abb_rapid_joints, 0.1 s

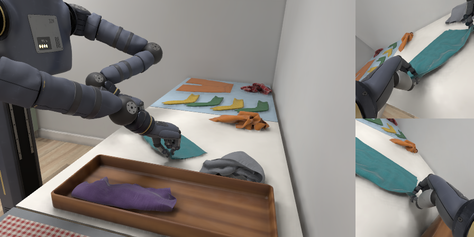R joints 74 40 -105 95 46 -18 39, 568 -62 28, 12 22 -97, 69 68 24, 0, tips 16 41 123, 16 57 124, 7 45 63, -10 43 56, -22 42 51. L joints 67 26 -118 130 13 -115 141, 388 117 29, 27 3 -96, -84 -48 -25, 0, tips 16 -41 123, 17 -55 124, 7 -45 63, -10 -43 56, -22 -42 51. Torso joints 658. Base. Camera 781 -744 401, -25 91 -34, 96 28 4
T_ROB_R: MoveAbsJ [73.9,39.6,-104.7,94.5,46.4,-18.3,38.7], vmax, fine, tool0;
T_ROB_R: g_MoveTo 0.0;
T_ROB_R: Set_thumb [16.2,41.5,122.7];
T_ROB_R: Set_index [16.1,56.6,124.3];
T_ROB_R: Set_middle [6.7,44.8,62.8];
T_ROB_R: Set_ring [-10.1,42.6,56.2];
T_ROB_R: Set_little [-21.9,42.0,51.4];
T_ROB_L: MoveAbsJ [67.2,26.2,-117.7,129.6,13.0,-114.9,140.8], vmax, fine, tool0;
T_ROB_L: g_MoveTo 0.0;
T_ROB_L: Set_thumb [15.8,-40.9,122.7];
T_ROB_L: Set_index [17.1,-55.4,124.1];
T_ROB_L: Set_middle [6.8,-45.5,62.7];
T_ROB_L: Set_ring [-9.7,-43.4,55.6];
T_ROB_L: Set_little [-22.1,-42.1,51.1];
Set_torso [658.1];
Set_base [0.0,0.0,0.0];

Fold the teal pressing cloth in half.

T_ROB_R: MoveAbsJ [73.7,39.5,-104.7,94.4,46.4,-18.1,38.7], vmax, fine, tool0;
T_ROB_R: g_MoveTo 0.1;
T_ROB_R: Set_thumb [16.3,54.0,117.7];
T_ROB_R: Set_index [18.2,44.3,119.9];
T_ROB_R: Set_middle [6.6,45.1,63.5];
T_ROB_R: Set_ring [-10.0,42.5,56.0];
T_ROB_R: Set_little [-21.4,41.7,51.6];
T_ROB_L: MoveAbsJ [67.2,26.1,-117.9,129.5,13.0,-115.0,141.0], vmax, fine, tool0;
T_ROB_L: Set_thumb [16.6,-51.9,118.4];
T_ROB_L: Set_index [18.7,-43.6,119.4];
T_ROB_L: Set_middle [6.8,-44.7,63.2];
T_ROB_L: Set_ring [-9.8,-43.7,55.4];
T_ROB_L: Set_little [-21.8,-42.1,51.1];
